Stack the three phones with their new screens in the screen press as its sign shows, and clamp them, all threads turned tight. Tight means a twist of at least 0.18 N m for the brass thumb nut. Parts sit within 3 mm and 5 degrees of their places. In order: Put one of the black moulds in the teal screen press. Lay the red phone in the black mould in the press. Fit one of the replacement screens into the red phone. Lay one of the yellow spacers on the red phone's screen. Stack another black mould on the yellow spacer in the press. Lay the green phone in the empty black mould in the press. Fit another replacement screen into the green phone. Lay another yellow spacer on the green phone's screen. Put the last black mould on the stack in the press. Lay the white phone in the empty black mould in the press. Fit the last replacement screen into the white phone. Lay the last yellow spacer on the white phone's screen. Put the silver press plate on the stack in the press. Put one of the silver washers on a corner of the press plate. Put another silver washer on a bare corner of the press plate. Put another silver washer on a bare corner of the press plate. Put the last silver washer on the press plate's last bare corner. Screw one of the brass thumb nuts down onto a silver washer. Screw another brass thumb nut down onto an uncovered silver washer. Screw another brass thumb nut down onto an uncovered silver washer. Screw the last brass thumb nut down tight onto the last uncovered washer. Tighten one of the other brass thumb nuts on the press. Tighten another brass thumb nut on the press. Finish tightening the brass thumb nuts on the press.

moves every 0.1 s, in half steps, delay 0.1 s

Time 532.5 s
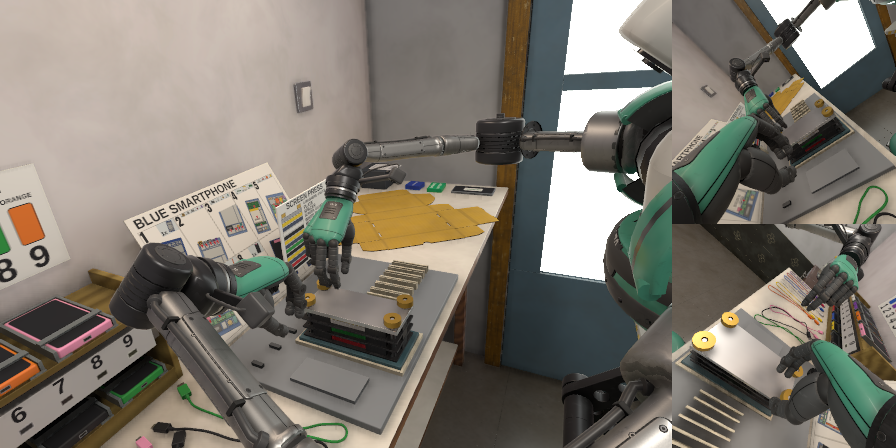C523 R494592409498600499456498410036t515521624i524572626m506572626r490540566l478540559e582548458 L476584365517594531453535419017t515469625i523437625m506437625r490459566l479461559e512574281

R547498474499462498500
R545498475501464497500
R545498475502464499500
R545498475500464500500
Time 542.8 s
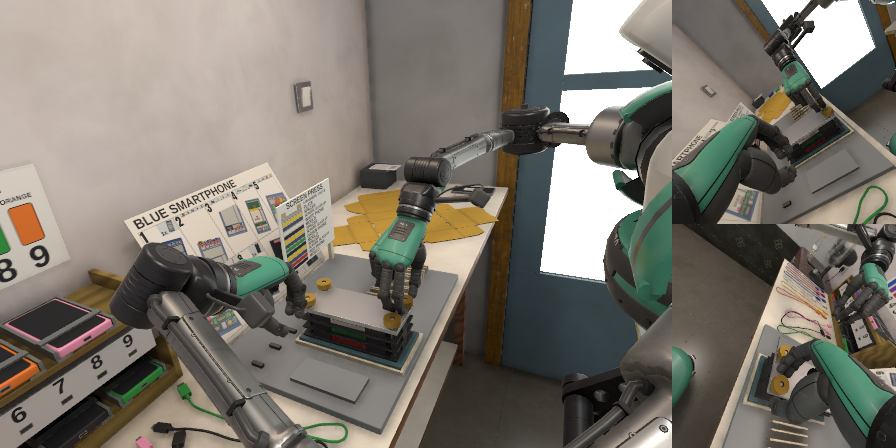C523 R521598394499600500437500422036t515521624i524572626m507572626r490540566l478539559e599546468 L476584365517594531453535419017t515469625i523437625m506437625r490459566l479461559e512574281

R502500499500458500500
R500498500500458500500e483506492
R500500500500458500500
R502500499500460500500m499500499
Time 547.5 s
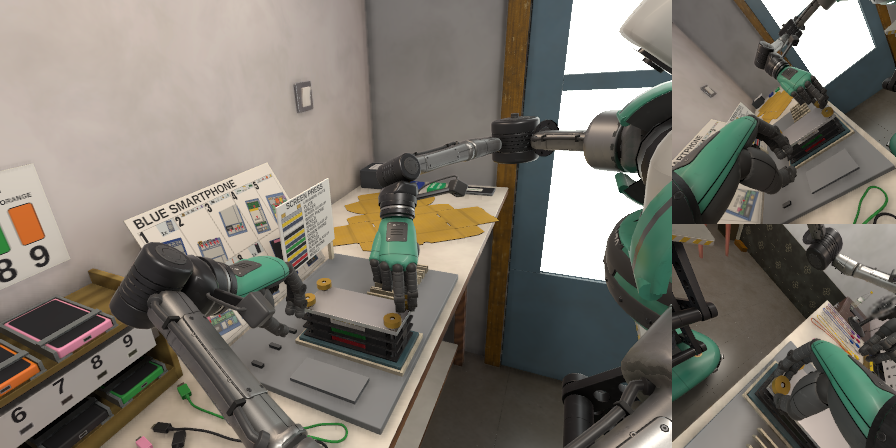C523 R521598394500600499478499402020t510529624i525562625m506565626r490543556l478542551e593550465 L476584365517594531453535419017t515469625i523437625m506437625r490459566l479461559e512574281

Rt501498500i500502500m500501500
R498500501t501498500i500502500m500502500
Rt502495499i499505499m500505499r500499501l500499501
Rt503494500i499508499m500507499r500499502l501497503
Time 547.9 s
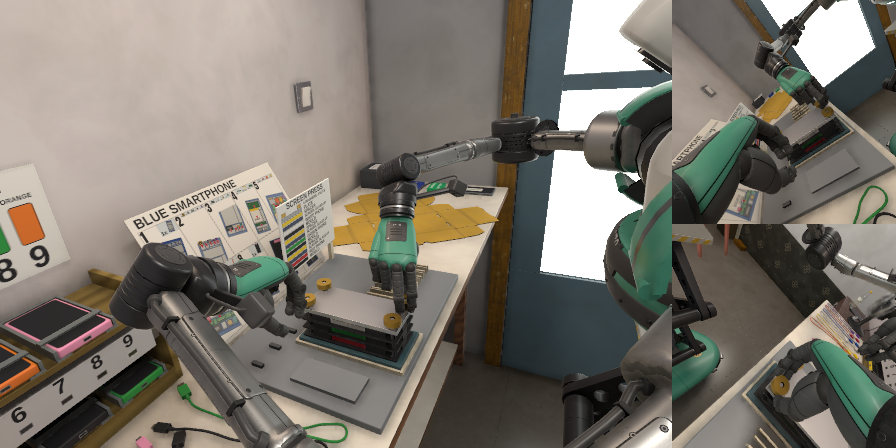C523 R521597394499600499478499402025t510526624i525565626m507567626r490543556l478542551e593550465 L476584365517594531453535419017t515469625i523437625m506437625r490459566l479461559e512574281

Rt504496500i498508499m499504499r500498506l500499504
Ri499504501m499501500r500499504l501498504
Rt502500500r501497504l501499506
Rt501501500r500499505l501499504
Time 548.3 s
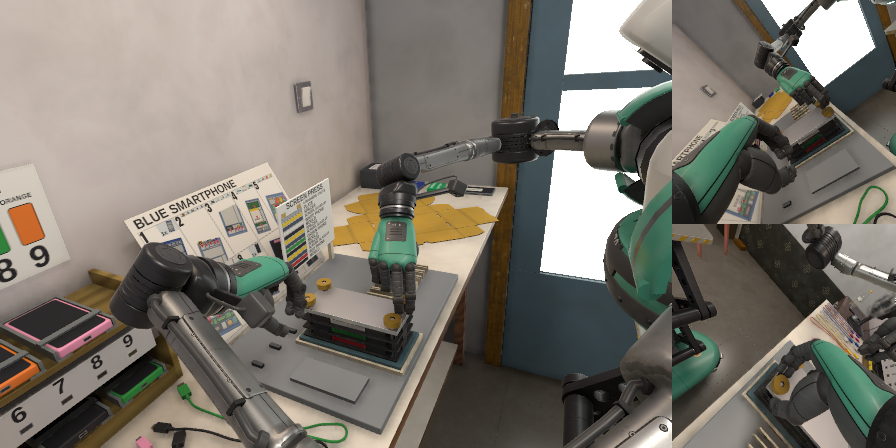C523 R521598395499600499478499402036t514521624i524573625m507572625r490541560l478540554e593550465 L476584365517594531453535419017t515469625i523437625m506437625r490459566l479461559e512574281

R499496498i500499500l500500503
R501478497500496500500m499501500r500501503
R499462494500492500500l500500501
R492468484500480500500
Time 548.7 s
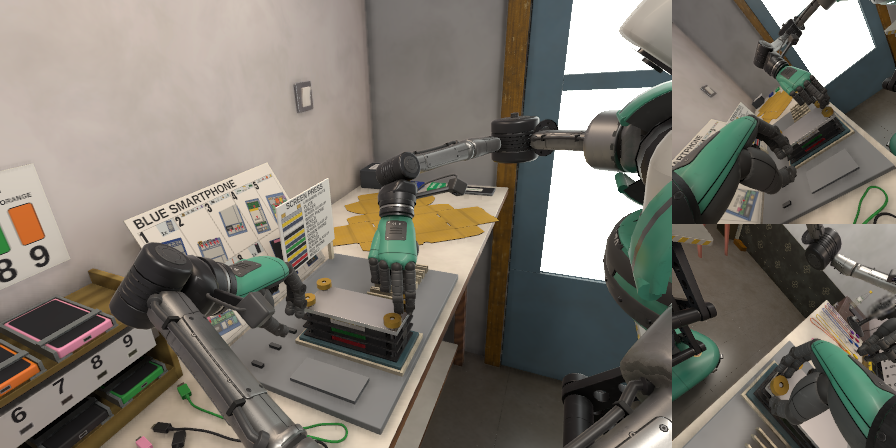C523 R521596394499600499479499402035t515522624i524572626m506572625r490540565l478539559e593550465 L476584365517594531453535419017t515469625i523437625m506437625r490459566l479461559e512574281

R486484473500468500500e454494472
R482494467500462500500e448498464
R479496466500462500500m501499500e447500460
R481498465500460500500e447502455
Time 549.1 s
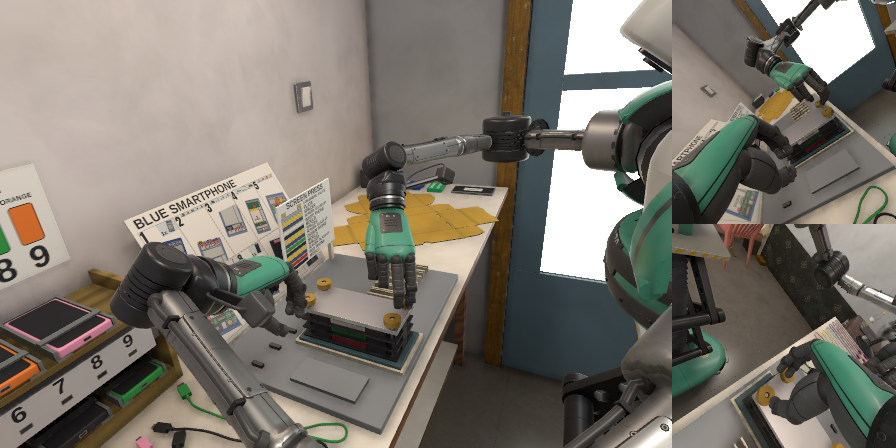C523 R519591390499600499498499400035t515522624i524572626m506572625r490540566l478539559e585548460 L476584365516594531453535419017t515469625i523437625m506437625r490459566l479461559e512573281

R482498467500462500500
R486508473501468502500
R489522481501478502500
R494530490500488500500
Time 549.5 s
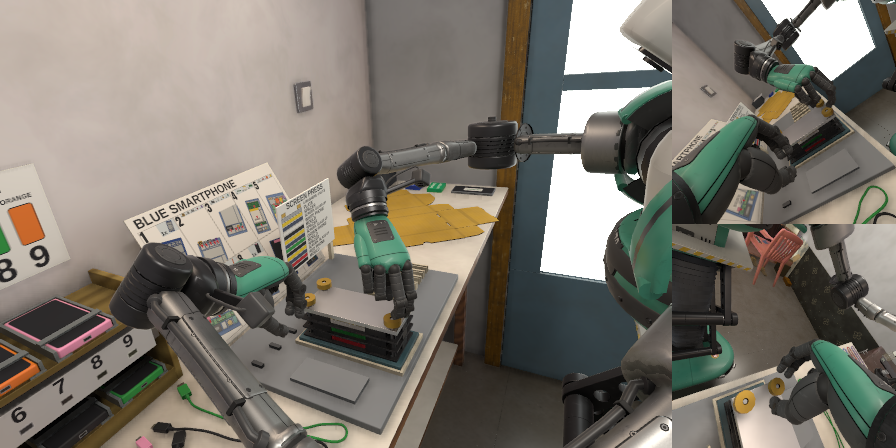C523 R515592383499600499524499403035t515522624i524572626m507572625r490540566l478539559e575549451 L476584365517594531453535419017t515469625i523437625m506437625r490459566l479461559e512573281

R498528497
R501518502
hold
hold
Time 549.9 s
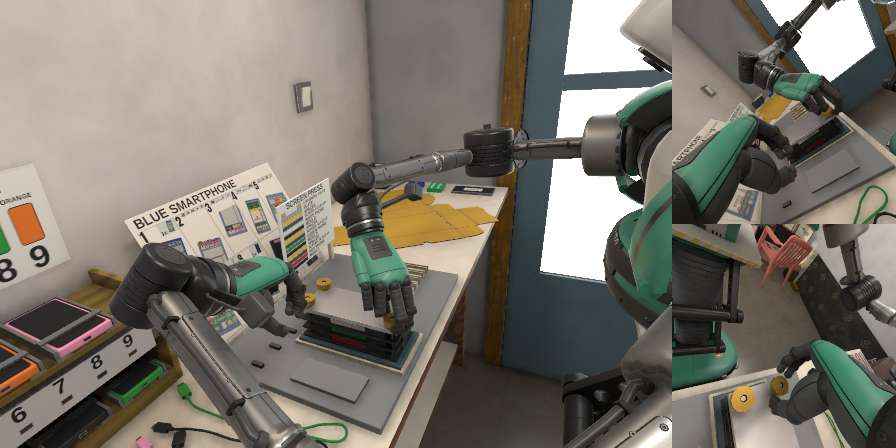C523 R514597382500600499529499404035t515522624i524572626m507572625r490540566l478539559e573552448 L476584365517594531453535419017t515469625i523437625m506437625r490459566l479461559e512573281

hold
R501500497t500502500i500496500m500497500
Rt500504500i500494500m500495500
Rt500504500i500494500m500495500
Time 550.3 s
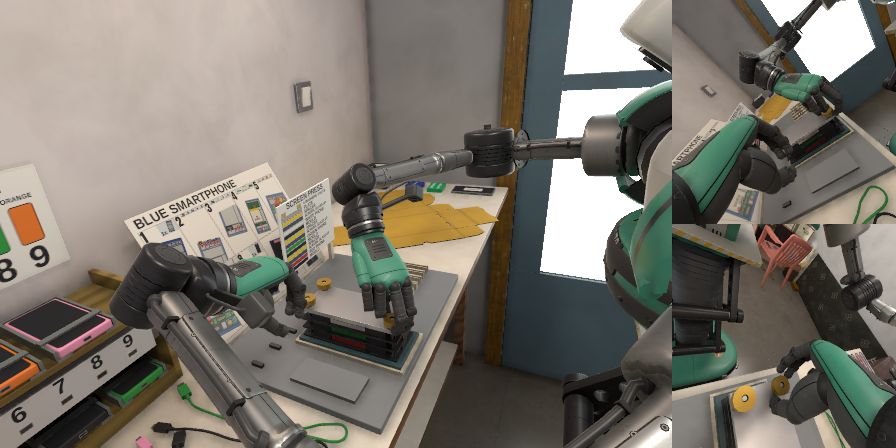C523 R514597382499600499529499404032t515523624i524570626m507570625r490540566l478539559e574552449 L476584365517594531453535419017t515469625i523437625m506437625r490459566l479461559e512573281

R500500500t500504500i500494500m500495500
Rt500504500i500494500m500495500
Rt500499500i500494500m500497500
R500500500500504500500t501506499i500496499m499497499
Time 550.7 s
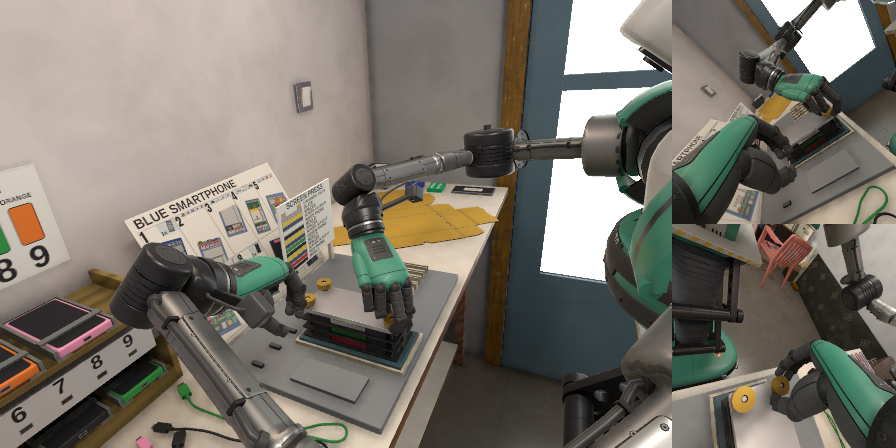C523 R514597382499600499529499404024t515526625i524564626m507565626r490540566l478539559e573552448 L476584365517594531453535419017t515469625i523437625m506437625r490459566l479461559e512573281

R501500502500510500500t502518495i499491497m499492496r500500498l501500498
R499500503500520500500t503530490i498487495m499487494r500500497
R500500500500530500500t503531488i497485494m499486493l501501497
R500500500500536500500i497484494m499485494r500500497e523492526
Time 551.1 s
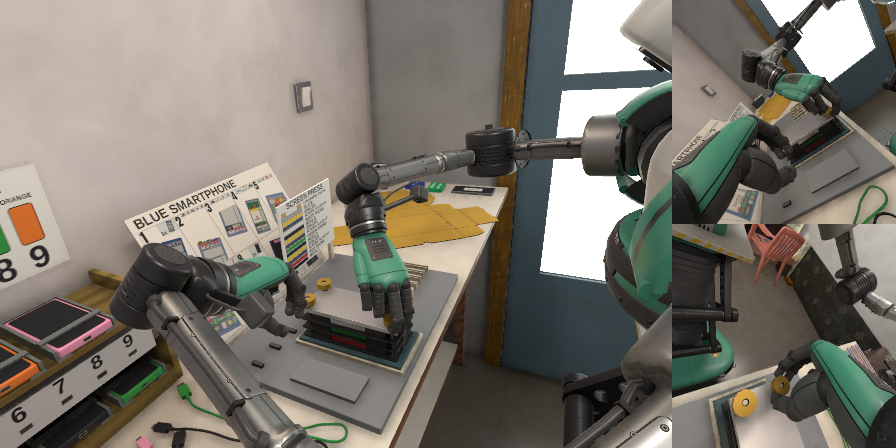C523 R514598382500600499520499402020t515528624i524562626m506564625r490540564l479539558e575552450 L476584365517594531453535419017t515469625i523437625m506437625r490459566l479461559e512573281

R500498500500538500500t505530489m500484494r500500497l501500498
R497498499500538500500l500500498
R497498499501536502500m500484493r500500497l500500498
R498498501501536502500
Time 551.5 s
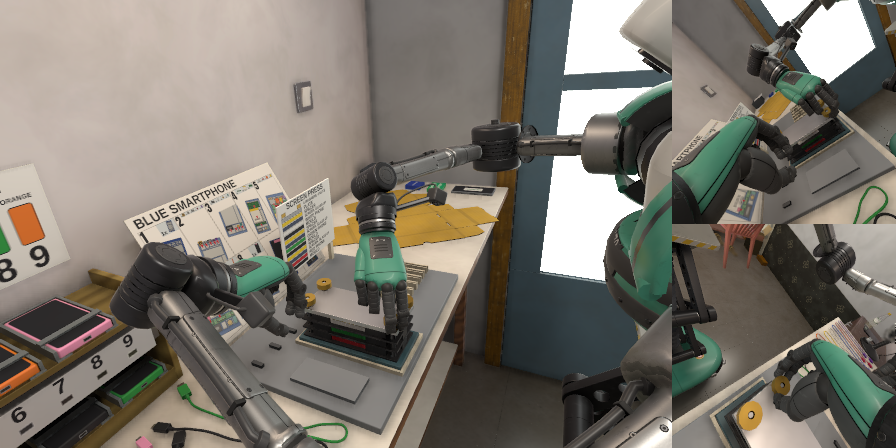C523 R514598382500600499493499400019t511528624i525561625m507564626r490540561l479540555e579551455 L476584365517594531453535419017t515469625i523437625m506437625r490459566l479461559e512574281

R498498501500536500500t510530488r500501497l500501498
R496498500498524501500
Rt512530488m498483492l500501498
Rt513530488r499501498l500501498
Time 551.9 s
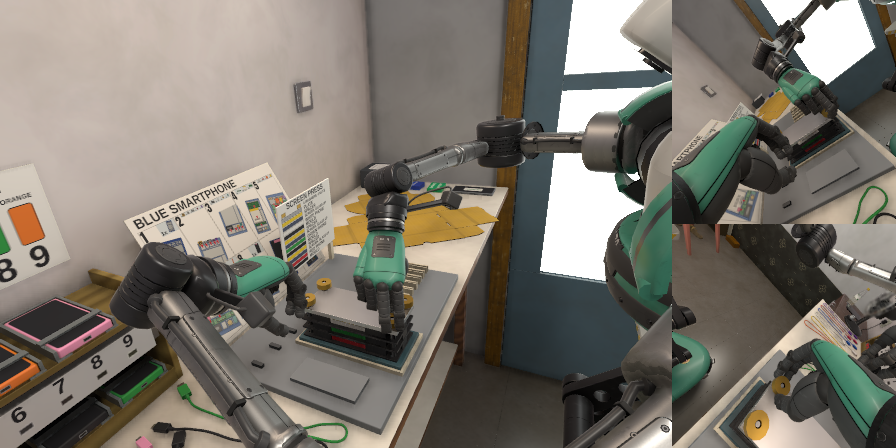C523 R514598382499600499474499403019t509529624i525560625m507564625r491541558l479541553e583550458 L476584365516594531453535419017t515469625i523437625m506437625r490459566l479461559e512574281

hold
R497498499500502500500
R498498501502510499500t513530488i496485494m500484493r500502499e501486502
R498498501502518499500
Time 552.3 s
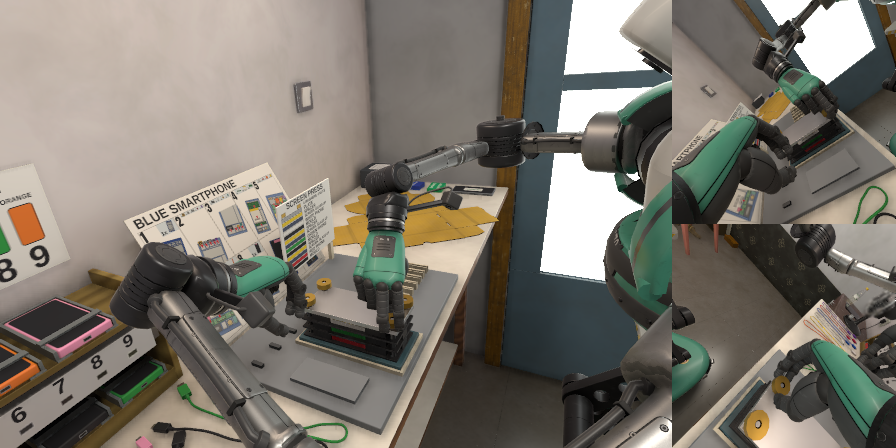C523 R514598382499600499474499404019t511529624i525561625m505564625r490542556l478542551e583550458 L476584365517594531453535419017t515469625i523437625m506437625r490459566l479461559e512574281

R498498501501522502500
R498498501501522502500
R498498501500516500500
Rt514531488i496484494
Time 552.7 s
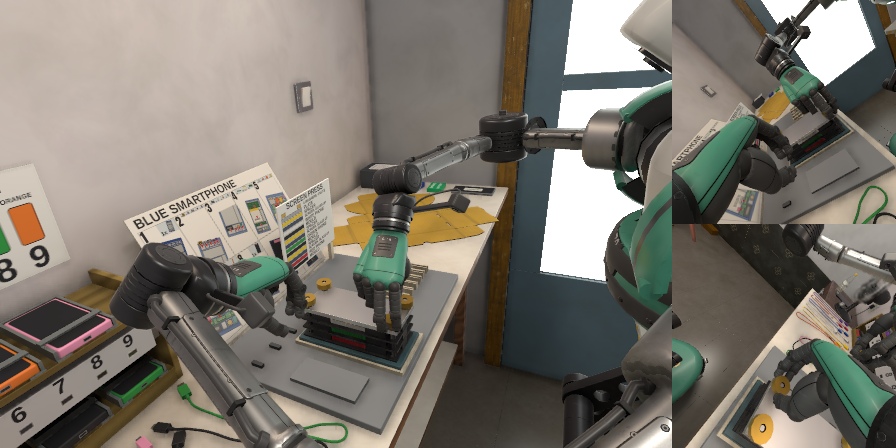C523 R514598382499600500461499408019t511529624i525561625m506564625r490543555l478542551e585547459 L476584365517594531453535419017t515469625i523437625m506437625r490459566l479461559e512574281

hold
hold
Rt507516496i498492497m500492497
Rt499500500i500499500m500499500
